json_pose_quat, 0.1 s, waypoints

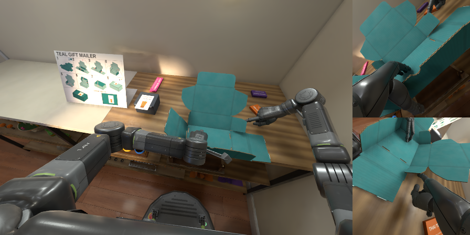R 512 -394 825, -1 -9 -100, 18 98 -9, 0, tips 26 83 88, 27 143 97, 5 40 64, -10 38 58, -16 28 73. L 368 -74 813, 5 -1 -100, -97 24 -5, 96, tips 16 8 123, 21 -106 124, 4 -108 125, -12 -107 122, -28 -104 102. Base. Head 6 48. Camera 92 7 1365, 63 7 -77, 10 -99 -1
{"right": {"position": [0.512, -0.394, 0.825], "rotation": [0.003, -0.093, -0.995, 0.046], "gripper": 0.000, "thumb": [0.026, 0.083, 0.088], "index": [0.027, 0.143, 0.097], "middle": [0.005, 0.040, 0.064], "ring": [-0.010, 0.038, 0.058], "little": [-0.016, 0.028, 0.073]}, "left": {"position": [0.368, -0.074, 0.813], "rotation": [0.018, -0.615, 0.788, -0.020], "gripper": 0.096, "thumb": [0.016, 0.008, 0.123], "index": [0.021, -0.106, 0.124], "middle": [0.004, -0.108, 0.125], "ring": [-0.012, -0.107, 0.122], "little": [-0.028, -0.104, 0.102]}, "base": [0.000, 0.000, 0.000], "head": [0.104, 0.838]}

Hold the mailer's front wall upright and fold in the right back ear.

{"right": {"position": [0.475, -0.361, 0.848], "rotation": [0.003, -0.102, -0.994, 0.045], "index": [0.027, 0.144, 0.096], "middle": [0.005, 0.039, 0.065], "ring": [-0.010, 0.037, 0.059], "little": [-0.016, 0.029, 0.068]}, "left": {"position": [0.367, -0.073, 0.802], "rotation": [0.005, -0.615, 0.789, -0.004], "middle": [0.006, -0.109, 0.126], "little": [-0.028, -0.105, 0.102]}, "base": [0.001, 0.000, 0.001], "head": [0.096, 0.837]}
